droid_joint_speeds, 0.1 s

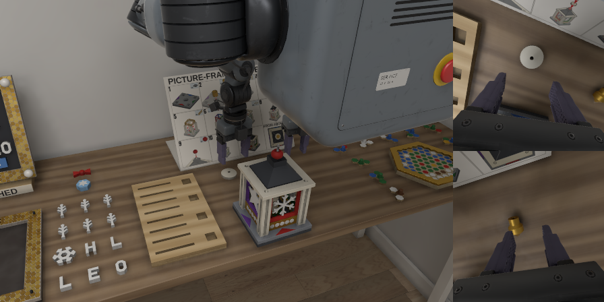R joints 78 31 -124 90 -50 -10 -25, 435 -206 67, 0 0 -100, -11 -99 0, 44. L joints 80 1 -124 76 -55 -1 -5, 446 8 91, 0 0 -100, 14 -99 0, 70. Torso joints 675. Base. Camera -429 420 749, 76 -34 -55, -40 -92 2

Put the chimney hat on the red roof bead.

[0.00, 0.00, 0.00, 0.00, 0.00, 0.00, 0.00, 0.53, -0.24, -0.17, -0.08, -0.63, 0.09, 0.18, -0.14, 0.25, 0.000, 0.000, 0.000, 0.00]
